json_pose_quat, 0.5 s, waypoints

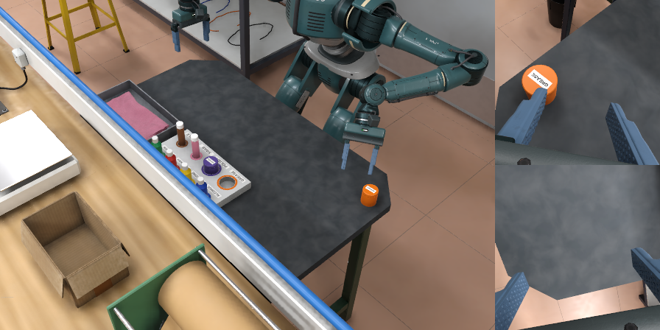R 411 -235 165, 8 9 -99, 100 0 8, 110. L 379 486 86, 59 37 -71, 54 -84 1, 64. Base. Camera 1327 1141 1212, -45 -54 -71, -76 65 -1
{"right": {"position": [0.411, -0.235, 0.165], "rotation": [0.003, -0.704, -0.708, -0.060], "gripper": 0.110}, "left": {"position": [0.379, 0.486, 0.086], "rotation": [0.102, -0.887, -0.264, -0.364], "gripper": 0.064}, "base": [0.000, 0.000, 0.000]}

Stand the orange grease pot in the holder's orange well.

{"left": {"position": [0.353, 0.524, 0.081], "rotation": [0.115, -0.878, -0.295, -0.359]}}
